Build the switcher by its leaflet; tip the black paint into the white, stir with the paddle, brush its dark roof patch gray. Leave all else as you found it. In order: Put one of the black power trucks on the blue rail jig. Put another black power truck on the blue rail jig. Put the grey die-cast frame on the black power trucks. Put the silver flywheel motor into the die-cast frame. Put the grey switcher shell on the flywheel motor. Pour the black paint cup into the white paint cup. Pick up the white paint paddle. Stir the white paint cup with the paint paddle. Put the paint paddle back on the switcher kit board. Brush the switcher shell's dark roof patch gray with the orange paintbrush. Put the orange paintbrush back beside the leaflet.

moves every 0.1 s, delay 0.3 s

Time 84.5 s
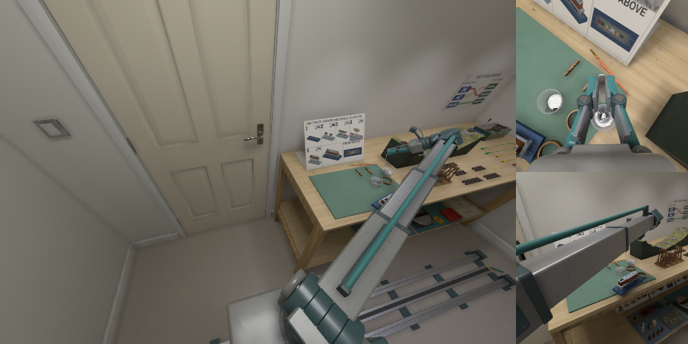C545 R690650442440567543558499582008e705613402

R510526493
R510521493
R510515493
R507508501
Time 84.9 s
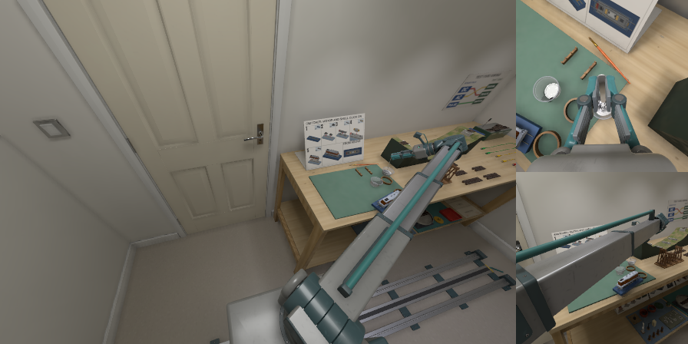C545 R695657439439567544558500581008e710619399

R499504510
R486502514
R477502509
R484501495
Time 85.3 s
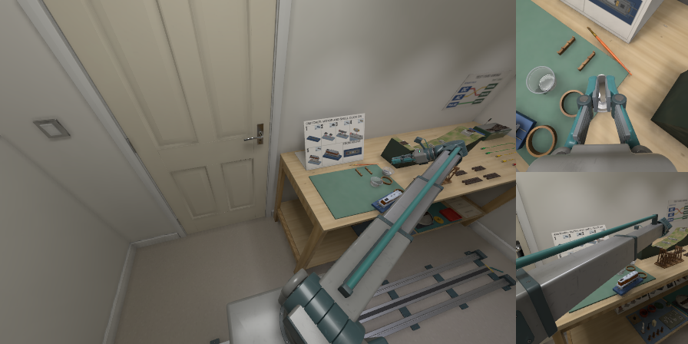C545 R697661438440567544558500581008e712623398

R499501485
R518501485
R528501492
R519501505
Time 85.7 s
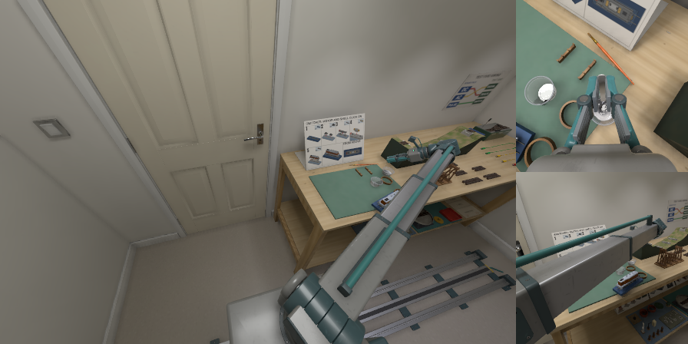C545 R692661439440567544559500581008e707623398

R501500514
R481500513
R472500505
R481500493
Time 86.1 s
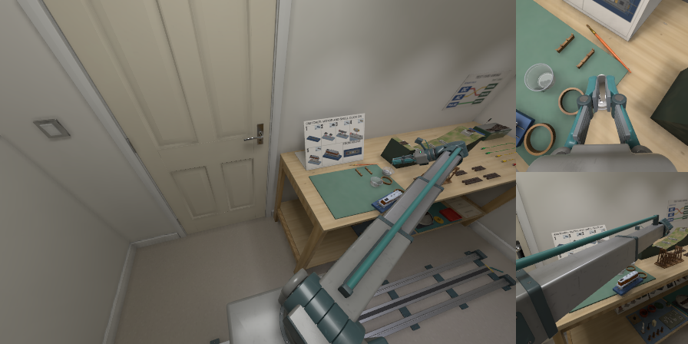C545 R698661438439567543558500581008e713624398

R499500486
R518500490
R528500499
R519500510
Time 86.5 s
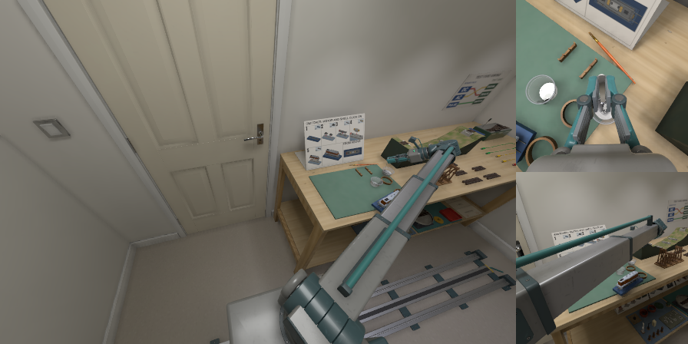C545 R692661438440567544559500581008e707624398

R502500515
R482500508
R473500497
R482500486
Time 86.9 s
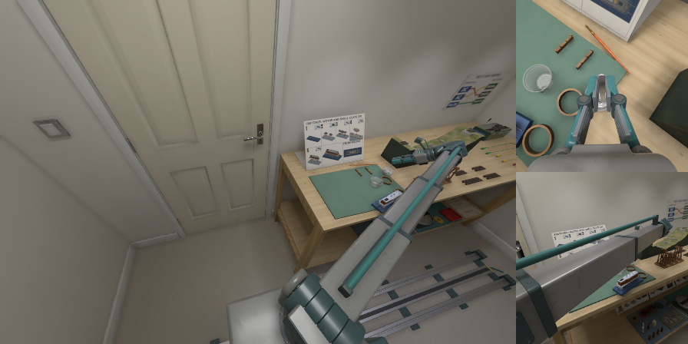C545 R698661439439567543558500581008e713624399

R499500484
R516500494
R524500506
R516500517
